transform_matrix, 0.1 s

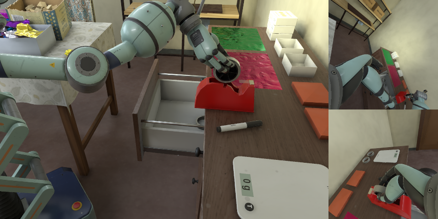R 742 -467 378, 69 -29 -67, -58 -77 -27, 20, tips 15 27 125, 24 61 126, 6 63 125, -10 43 56. L 463 141 551, 34 -92 -19, -86 -38 32, 96, tips 15 12 123, 21 -106 124, 4 -106 125, -13 -107 122. Camera 198 -899 706, 47 65 -60, 81 -59 -1
right matrix: 0.434 -0.584 0.686 0.742 -0.571 -0.767 -0.292 -0.467 0.697 -0.265 -0.666 0.378; gripper: 0.020; thumb: 0.015 0.027 0.125; index: 0.024 0.061 0.126; middle: 0.006 0.063 0.125; ring: -0.010 0.043 0.056
left matrix: 0.371 -0.865 0.339 0.463 -0.053 -0.384 -0.922 0.141 0.927 0.325 -0.188 0.551; gripper: 0.096; thumb: 0.015 0.012 0.123; index: 0.021 -0.106 0.124; middle: 0.004 -0.106 0.125; ring: -0.013 -0.107 0.122

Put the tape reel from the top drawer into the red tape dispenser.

right matrix: 0.434 -0.584 0.686 0.742 -0.572 -0.767 -0.292 -0.467 0.697 -0.266 -0.666 0.362; gripper: 0.006; thumb: 0.017 0.041 0.121; index: 0.023 0.053 0.124; middle: 0.006 0.057 0.123
left matrix: 0.370 -0.865 0.340 0.463 -0.053 -0.385 -0.922 0.141 0.927 0.323 -0.188 0.551
